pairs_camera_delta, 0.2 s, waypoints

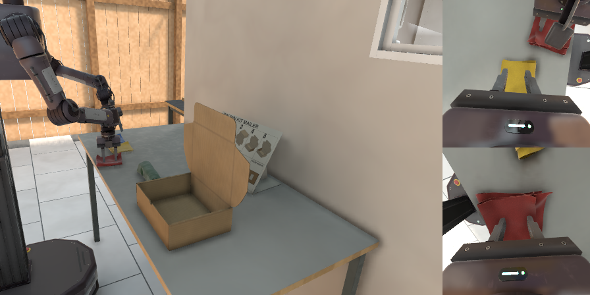R -571 59 1613, -5 94 35, 94 -8 34, 46. L -573 -92 1733, 31 95 10, -84 32 -43, 37. Base. Camera 1461, 6 -94 -34

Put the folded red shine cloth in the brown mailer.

R: position x=-10 y=+5 z=-7 rotation rx=+0.0 ry=-5.5 rz=-1.5 | L: position x=+0 y=+0 z=+0 rotation rx=+0.1 ry=+0.0 rz=+0.0 | base forward=+0 left=+0 turn_left=+0.0
